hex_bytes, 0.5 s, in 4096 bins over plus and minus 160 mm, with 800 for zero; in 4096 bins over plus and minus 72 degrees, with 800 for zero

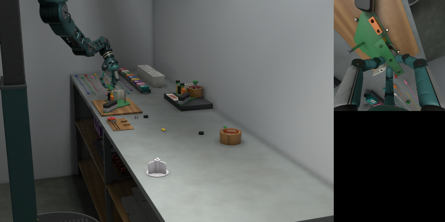R -317 620 2728, -1 100 -1, -74 0 67, 24, tips 0 -19 150, 21 12 153, -15 8 150. Base. Camera 1526, 0 27 96, 100 0 0

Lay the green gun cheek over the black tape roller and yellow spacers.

7F87F581C7F382C81BF0B800800800800800800800800800800800800
